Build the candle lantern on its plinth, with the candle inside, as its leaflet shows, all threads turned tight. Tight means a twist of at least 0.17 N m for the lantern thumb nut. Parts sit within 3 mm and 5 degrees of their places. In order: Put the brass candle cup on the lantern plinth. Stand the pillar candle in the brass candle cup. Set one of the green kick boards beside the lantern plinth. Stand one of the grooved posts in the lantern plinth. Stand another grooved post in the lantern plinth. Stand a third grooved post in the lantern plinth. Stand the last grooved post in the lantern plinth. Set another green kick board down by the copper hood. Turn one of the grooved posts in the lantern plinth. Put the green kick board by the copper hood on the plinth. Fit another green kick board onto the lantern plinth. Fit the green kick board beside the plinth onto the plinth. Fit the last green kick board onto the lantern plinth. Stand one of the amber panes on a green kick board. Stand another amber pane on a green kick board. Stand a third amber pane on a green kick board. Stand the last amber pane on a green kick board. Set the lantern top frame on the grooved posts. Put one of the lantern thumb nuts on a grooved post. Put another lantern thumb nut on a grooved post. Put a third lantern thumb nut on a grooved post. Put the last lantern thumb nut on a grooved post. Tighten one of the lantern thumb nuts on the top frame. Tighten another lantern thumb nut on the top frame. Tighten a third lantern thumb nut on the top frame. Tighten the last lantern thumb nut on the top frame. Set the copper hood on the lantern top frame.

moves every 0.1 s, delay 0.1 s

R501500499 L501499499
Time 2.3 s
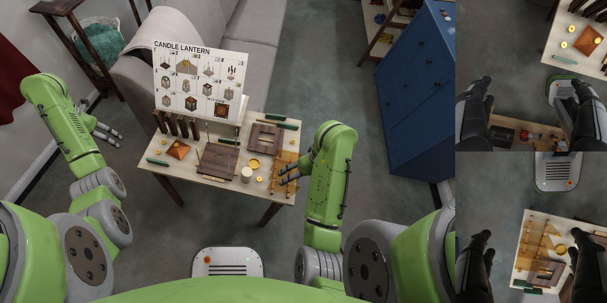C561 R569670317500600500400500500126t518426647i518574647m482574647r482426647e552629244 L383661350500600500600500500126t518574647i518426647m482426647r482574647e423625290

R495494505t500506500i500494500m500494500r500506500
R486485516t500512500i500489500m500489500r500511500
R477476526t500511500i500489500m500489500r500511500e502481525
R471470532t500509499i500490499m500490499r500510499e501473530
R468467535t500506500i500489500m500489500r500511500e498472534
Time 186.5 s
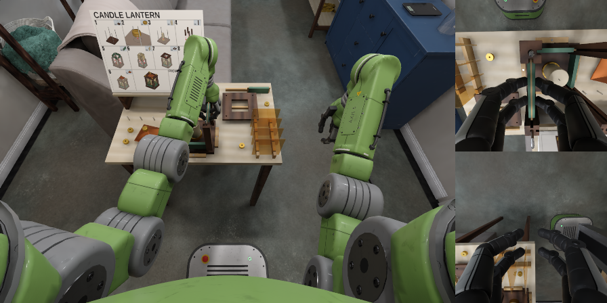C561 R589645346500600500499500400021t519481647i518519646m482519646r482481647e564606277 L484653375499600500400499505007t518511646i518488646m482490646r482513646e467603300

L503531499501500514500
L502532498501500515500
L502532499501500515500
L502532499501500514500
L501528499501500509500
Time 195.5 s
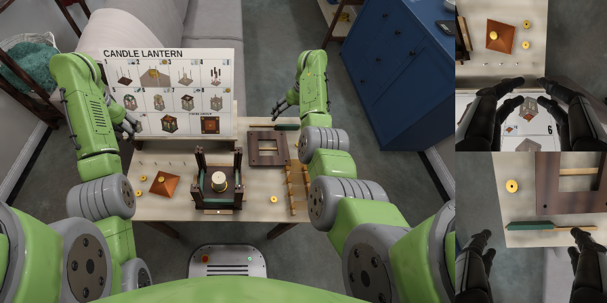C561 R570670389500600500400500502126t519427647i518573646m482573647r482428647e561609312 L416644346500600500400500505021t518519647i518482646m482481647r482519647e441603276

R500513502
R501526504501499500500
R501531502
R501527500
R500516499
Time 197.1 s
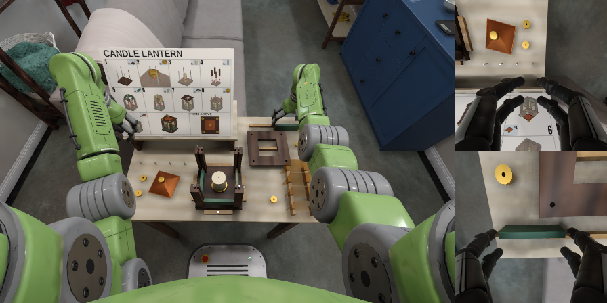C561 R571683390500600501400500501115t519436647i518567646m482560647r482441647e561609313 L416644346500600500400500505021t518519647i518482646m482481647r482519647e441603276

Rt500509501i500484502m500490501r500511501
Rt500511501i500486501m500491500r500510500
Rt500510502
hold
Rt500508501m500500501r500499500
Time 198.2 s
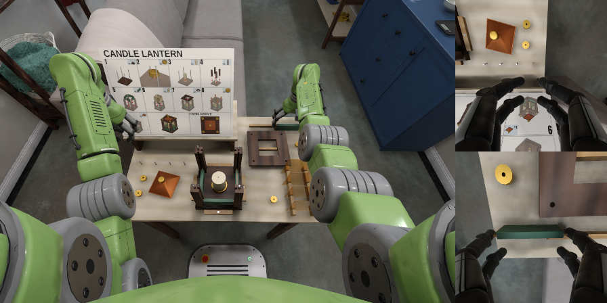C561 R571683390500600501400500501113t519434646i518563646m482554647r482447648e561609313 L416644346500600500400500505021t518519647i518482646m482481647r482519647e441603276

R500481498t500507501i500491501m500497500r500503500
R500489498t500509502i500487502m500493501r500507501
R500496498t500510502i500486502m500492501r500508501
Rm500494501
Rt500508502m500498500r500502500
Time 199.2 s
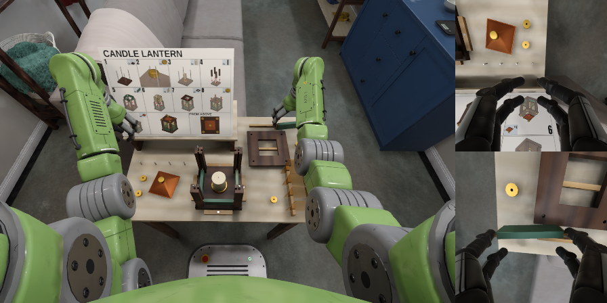C561 R567672382500600502401500484113t519434646i518563646m482553647r482449647e559615306 L416644346500600500400500505021t518519647i518482646m482481647r482519647e441603276

R473492450498472500500t500503501m500503500r500497500
R473495449498472500500m500503500r500497500
R472497450498472501500t500506501i500492501m500498500r500502500
R472498449498472501500t500510502i500487502m500492501r500508501
R473499449499472500500t500510502i500485502m500491501r500509501
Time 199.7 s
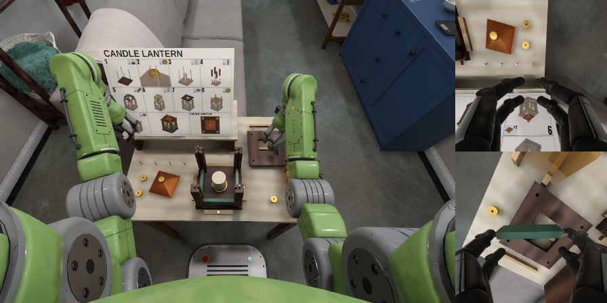C561 R553668358499600501421500439112t519434646i518563646m482555647r482446647e553627284 L416644346500600500400500505021t518519647i518482646m482481647r482519647e441603276

R473501449499472500500t500510502m500493501
R473502449498472500500t500509502i500486502m500497500
R473504449498472500500t500507502i500488502m500501500r500499500
R473506449499472500500t500506501i500491501m500504499r500496499
R473509451499472501500t500505501i500492501m500506499r500494499
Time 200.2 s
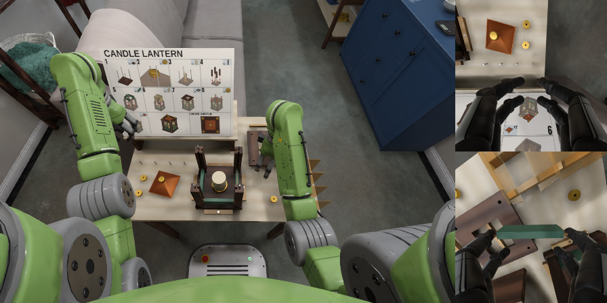C561 R538669332500600501460501408112t519434647i518563646m482548648r482453648e550630261 L416644346500600500400500505021t518519647i518482646m482481647r482519647e441603277

R474512452498473500500t500504501i500493501m500506499r500494499
R479517460498476500500t500503501i500494502m500505500r500495500
R486521472499482501500i500494501m500504500
R493518485499490501500t500503501i500495501r500497500
Rt500506501i500491501m500497500r500503500
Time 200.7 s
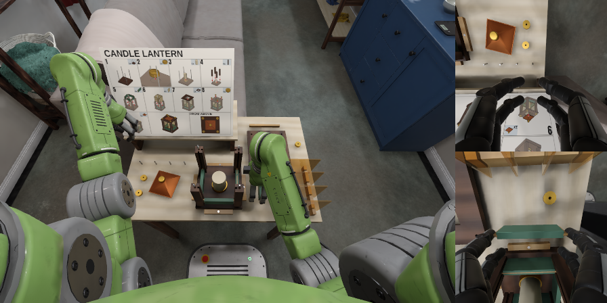C560 R528677313499600500499500400113t519434646i518563646m482556647r482446647e552633243 L416644347500600500400500505021t518519647i518482646m482481647r482519647e441603277

R500502499500499500500t500510502i500486502m500492501r500508501
Ri500485502m500491501r500509501
Rt500510502
R500501498r500503500
R500506499t500508502i500487502m500501500r500499500
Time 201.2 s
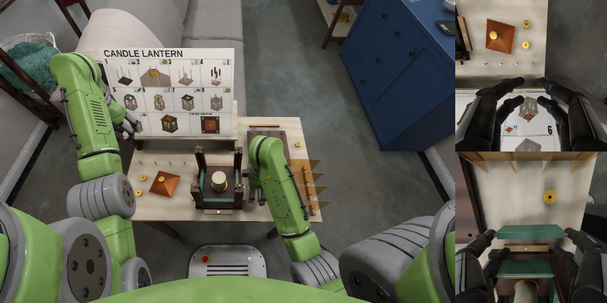C560 R527679312500600500500500400112t519435647i518562646m482548648r482454648e552634242 L416644346500600500400500505021t518519647i518482646m482481647r482519647e441603277

R501510499t500506501i500490501m500504499r500496499
R501511500t500505501i500492501m500506499r500494499
R501508499i500493501m500506499r500494499
R500503499t500504501i500494502m500505500r500495500
Rt500503501m500504500r500496500
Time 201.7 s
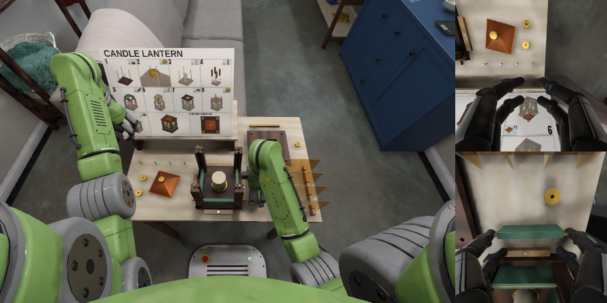C561 R527683312500600499500499400113t519434646i518563646m482553647r482448647e553635241 L416644346500600500400500505021t518519647i518482646m482481647r482519647e441603277

Ri500494501m500503500
Rt500506501i500490501m500498500r500502500
Rt500503501i500495501m500498500r500502500
Rt500501500i500501500m500499500r500501500
Rt500499500i500502500m500502500r500498500
Rt500498500i500502500m500503500r500497500
Rt500497500i500502500m500504500r500496500
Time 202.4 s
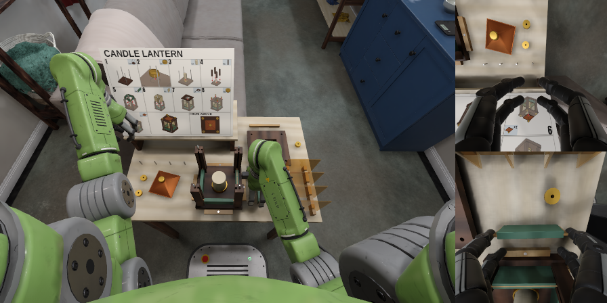C560 R527683312500600500500500400115t519434646i518564646m482555647r482447647e553635241 L416644346500600500400500505021t518519647i518482646m482481647r482519647e441603277

Rt500497500i500503500m500504500r500496500
Rt500495500i500507501m500511500r500488500
Rt500494500i500508501m500514500r500484500
Rt500497500m500512499r500487499
Ri500501500
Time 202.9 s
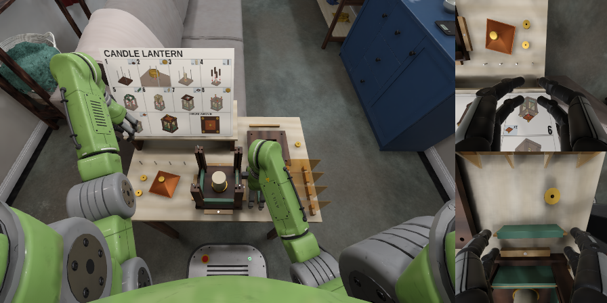C560 R527683312500600500500500400126t519426646i518574647m482569647r482431648e553635241 L416644346500600500400500505021t518519647i518482646m482481647r482519647e441603277

Rt500501500i500498500
Rt500501500r500499500
Rr500499500
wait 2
R501489499
R501477499
R500470499
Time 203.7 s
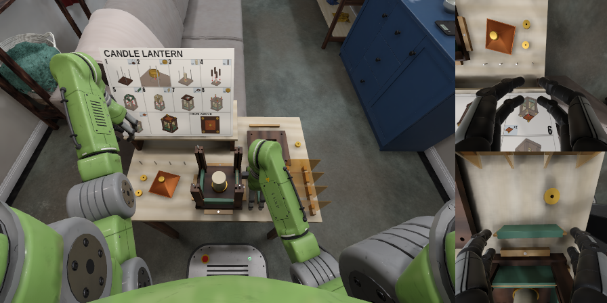C560 R527682312500600500501500400126t519427646i518573647m482572647r482427647e553635241 L416644346500600500400500505021t518519647i518482646m482481647r482519647e441603277

R500471499
R500482499
R500493499
hold
hold
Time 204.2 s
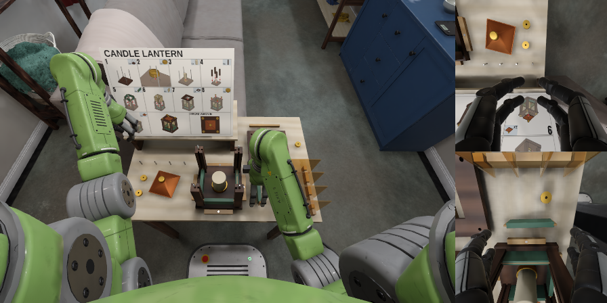C560 R527671312499600500500500400126t519427646i518573647m482572647r482427647e552630243 L416644346500600500400500505021t518519647i518482646m482481647r482519647e441603277

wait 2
Rt500506500i500494500m500495500r500505500
Rt500512500i500489500m500489500r500511500
Rt500512500i500489500m500489500r500511500
Rt500509500i500489500m500489500r500511500
Rt500506500i500489500m500489500r500511500
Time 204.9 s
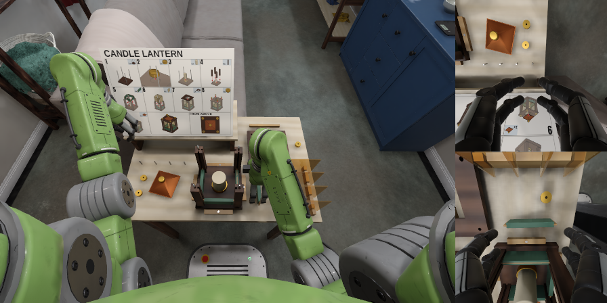C560 R527671312500600500500500400106t519439647i518561647m482561647r482438647e552630243 L416644346500600500400500505021t518519647i518482646m482481647r482519647e441603277

Rt500505500i500489500m500489500r500511500
Rt500505500i500489500m500489500r500511500
Rt500506500i500489500m500489500r500511500
Rt500507500i500489500m500489500r500511500
Rt500508500i500489500m500489500r500511500
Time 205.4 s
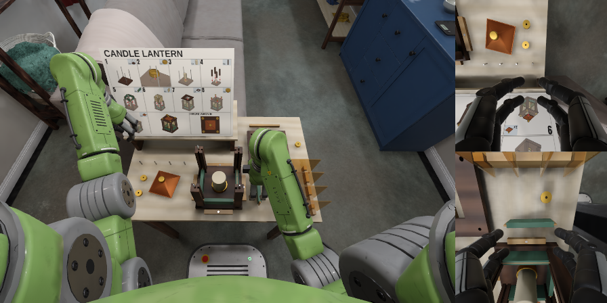C560 R527671312500600500500500400081t519448647i518545647m482545647r482454647e552630243 L416644346500600500400500505021t518519647i518482646m482481647r482519647e441603277

Rt500509500i500488500m500488500r500511500
Rt500509500i500488500m500488500r500512500
Rt500509500i500488500m500488500r500512500
Rt500511500i500487500m500487500r500513500
Rt500512500i500494500m500494500r500506500
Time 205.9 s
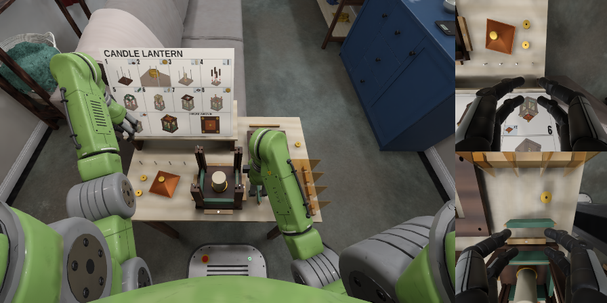C560 R527671312500600500500500400050t519462647i518528647m482528647r482471647e552630243 L416644346500600500400500505021t518519647i518482646m482481647r482519647e441603277

Rt500512500i500494500m500494500r500506500
Rt500512500r500504500
Rt500502499i500493498m500493498r500508498
Rt500502500i500499500m500499500r500502500
Rt500502499i500499499m500499499r500502499
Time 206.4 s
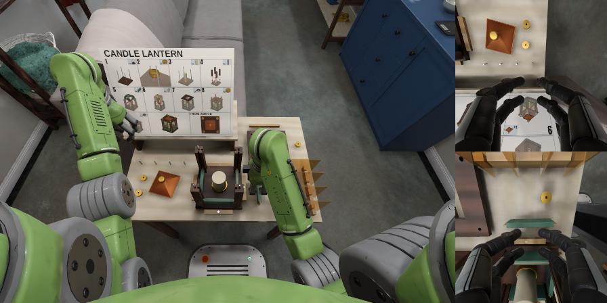C560 R527671312500600500500500400026t519476646i518518646m482519646r482481646e552630243 L416644346500600500400500505021t518519647i518482646m482481647r482519647e441603277

Rt500507499i500495499m500495499r500505499
Rt500501500i500501500m500501500r500499500
Rt500501500i500499500m500499500r500501500
Rt500500501i500504501m500503501r500496501
hold
R501498499 L500497499
R501492499r500499500e500490500 L500492499e500493501
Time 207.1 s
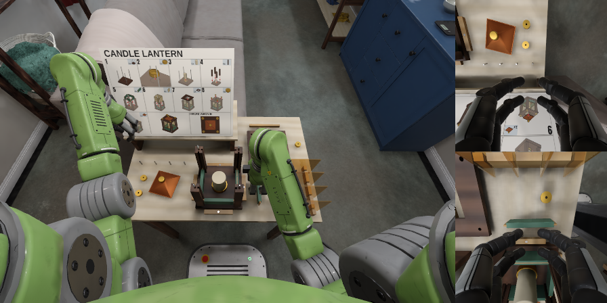C560 R527671312500600500500500400023t519480647i518519646m482519646r482481647e552630243 L416644346500600500400500505021t518519647i518482646m482481647r482519647e441603277

R501484499m500501500e500482500 L501484499e500485500
R500477499e500476500 L501477499e500478500
R500473499e500475501 L501472498e500474501
R501471499e500473501 L500470499e500472501
R501473499e500474500 L501472499e500474501
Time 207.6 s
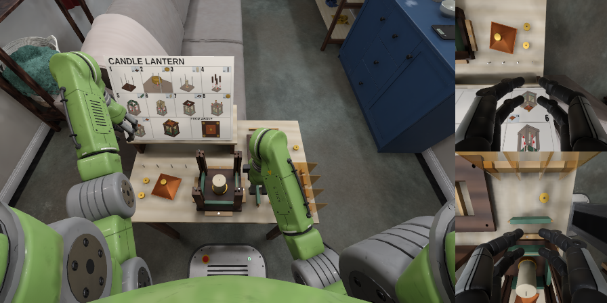C560 R527670312500600500500500400023t519480647i518520647m482520647r482480647e552629243 L416643346500600500400500505021t518519647i518482646m482481647r482519647e441603277

R501476499e500476500 L501476499e500476501
R500477499e500477501 L501477499e500477500
R500476499e500477500 L500476499e500476501
R500478499e500478500 L500477499e500478501
R501482499e500481500 L500482499e500482500
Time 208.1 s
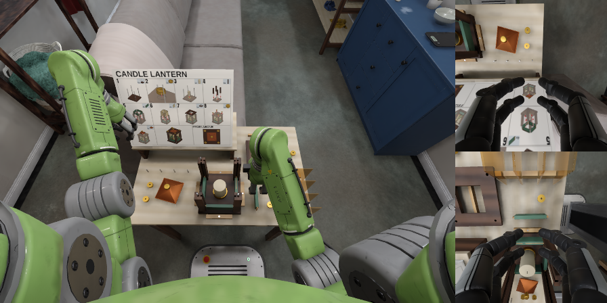C560 R527669312500600500500500400023t519480647i518520647m482520647r482480647e552629243 L416642346500600500400500505021t518519647i518482646m482481647r482519647e441602277

R501490499e500488500 L501490499e501488499
Le500495500
hold
hold
hold
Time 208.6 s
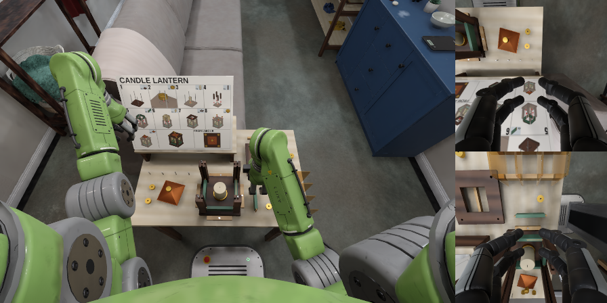C560 R527670313500600500500500400023t519480647i518520647m482520647r482480647e552629243 L416643347500600500400500505021t518519647i518482646m482481647r482519647e441602277

R500500499500498500500
R502505499500489500500
R504512499500477500500
R506518499500467500500
R507520499501461501500
